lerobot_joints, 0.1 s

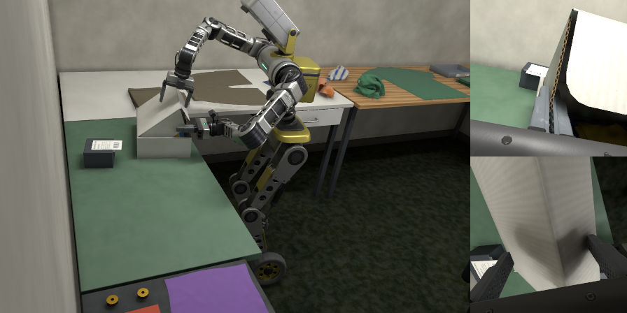R joints 111 3 -112 77 103 -71 -21, 505 34 214, 22 0 -97, -97 -2 -22, 100. L joints 57 40 -105 116 -42 -88 110, 488 139 138, 100 3 0, 3 -100 2, 2. Torso joints 427. Base. Camera 646 1633 895, -23 -83 -50, -97 20 11
{"right_j1.pos": 110.5, "right_j2.pos": 3.0, "right_j3.pos": -111.6, "right_j4.pos": 76.9, "right_j5.pos": 103.0, "right_j6.pos": -71.2, "right_j7.pos": -20.6, "right_grip.pos": 91, "left_j1.pos": 56.6, "left_j2.pos": 40.2, "left_j3.pos": -105.1, "left_j4.pos": 115.6, "left_j5.pos": -41.9, "left_j6.pos": -87.9, "left_j7.pos": 109.8, "left_grip.pos": 2, "t1.pos": 426.9, "forward.pos": 0.0, "left.pos": 0.0, "turn_left.pos": 0.0}

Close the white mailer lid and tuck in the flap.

{"right_j1.pos": 110.3, "right_j2.pos": 2.9, "right_j3.pos": -112.0, "right_j4.pos": 76.8, "right_j5.pos": 102.2, "right_j6.pos": -70.5, "right_j7.pos": -20.3, "right_grip.pos": 90, "left_j1.pos": 56.6, "left_j2.pos": 40.3, "left_j3.pos": -105.1, "left_j4.pos": 115.7, "left_j5.pos": -41.9, "left_j6.pos": -87.7, "left_j7.pos": 109.9, "left_grip.pos": 0, "t1.pos": 426.9, "forward.pos": 0.0, "left.pos": 0.0, "turn_left.pos": 0.0}
